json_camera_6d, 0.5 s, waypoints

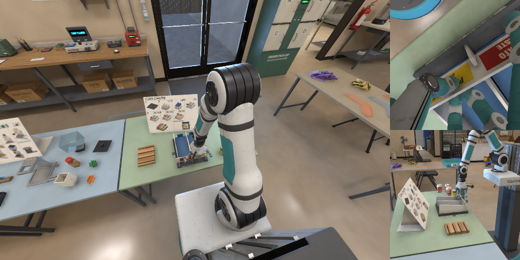R 16 169 888, -4 60 80, -24 -78 57, 1, tips 0 -6 145, 89 -29 145, 6 8 148, -6 8 147, -89 -29 145. Base. Camera 879, 0 -63 -77
{"arm": {"position": [0.016, 0.169, 0.888], "rotation": [-0.969, 0.175, -0.173, -0.244, -0.783, 0.572], "gripper": 0.001, "thumb": [0.000, -0.006, 0.145], "index": [0.089, -0.029, 0.145], "middle": [0.006, 0.008, 0.148], "ring": [-0.006, 0.008, 0.147], "little": [-0.089, -0.029, 0.145]}, "base": [0.000, 0.000, 0.000]}

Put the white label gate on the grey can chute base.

{"arm": {"position": [0.016, 0.177, 0.897], "rotation": [-0.969, 0.175, -0.173, -0.244, -0.783, 0.572], "gripper": 0.008, "thumb": [0.000, 0.014, 0.131], "index": [0.089, -0.029, 0.145], "middle": [-0.007, -0.008, 0.133], "ring": [0.007, -0.009, 0.133], "little": [-0.090, -0.029, 0.145]}, "base": [0.000, 0.000, -0.001]}
